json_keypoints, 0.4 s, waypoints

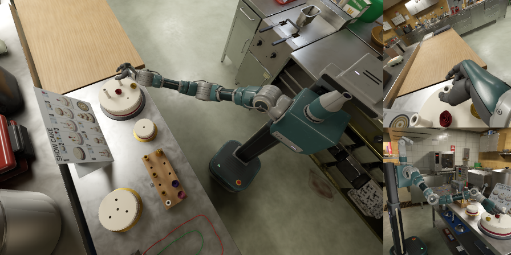R 340 -892 1002, 60 -60 -53, -70 -71 1, 23, tips 15 20 124, 15 74 126, 6 43 74, -10 41 66, -22 39 59. Base. Camera 619 -181 1822, -35 -21 -91, -65 75 8
{"arm": {"points": [267.7, -820.2, 1065.5, 355.2, -876.5, 1002.0, 325.0, -907.5, 1002.4], "thumb": [15.4, 20.2, 124.3], "index": [14.9, 73.7, 125.7], "middle": [6.4, 43.3, 74.1], "ring": [-9.8, 40.6, 65.5], "little": [-21.6, 39.3, 59.4]}, "base": [0.0, 0.0, 0.000]}

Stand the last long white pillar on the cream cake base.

{"arm": {"points": [279.5, -770.1, 1091.3, 371.3, -819.0, 1027.5, 343.7, -852.3, 1028.0], "thumb": [15.4, 20.3, 124.3], "index": [14.7, 73.4, 125.7], "middle": [6.4, 43.4, 74.3], "ring": [-9.8, 40.5, 65.4], "little": [-21.4, 39.2, 59.6]}, "base": [0.0, -0.1, 0.000]}
